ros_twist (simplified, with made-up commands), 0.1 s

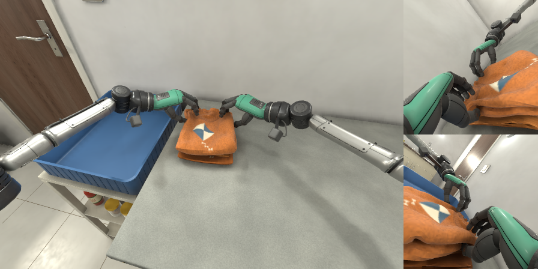R 666 -68 863, 33 51 -80, 44 66 60, 30, tips 15 24 124, 21 68 125, 4 70 125, -12 67 122, -27 71 110. L 677 60 864, 21 -54 -82, -29 76 -58, 30, tips 15 -24 124, 21 -70 125, 4 -70 125, -13 -68 122, -28 -70 109. Base. Head 2 32. Camera 190 3 1239, 73 3 -69, 3 -100 -1

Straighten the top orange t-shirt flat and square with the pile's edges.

right_twist: {linear: {x: -0.008, y: -0.009, z: 0.008}, angular: {x: 0.00, y: 0.00, z: 0.00}}
right_gripper: {position: 0.024}
right_thumb: {thumb_x: 0.001, thumb_y: 0.014, thumb_z: 0.000}
right_index: {index_x: 0.000, index_y: 0.000, index_z: 0.000}
right_middle: {middle_x: 0.000, middle_y: -0.015, middle_z: -0.003}
right_ring: {ring_x: 0.000, ring_y: 0.000, ring_z: 0.000}
right_little: {little_x: 0.000, little_y: 0.000, little_z: 0.000}
left_twist: {linear: {x: -0.005, y: 0.018, z: 0.001}, angular: {x: 0.00, y: 0.00, z: 0.00}}
left_gripper: {position: 0.024}
left_thumb: {thumb_x: 0.000, thumb_y: -0.012, thumb_z: 0.000}
left_index: {index_x: 0.000, index_y: 0.000, index_z: 0.000}
left_middle: {middle_x: 0.000, middle_y: 0.000, middle_z: 0.000}
left_ring: {ring_x: 0.000, ring_y: 0.011, ring_z: 0.000}
left_little: {little_x: -0.001, little_y: 0.019, little_z: 0.000}
cmd_vel: {linear: {x: 0.000, y: 0.000}, angular: {z: 0.00}}
head: {pan: 0.00, tilt: 0.00}
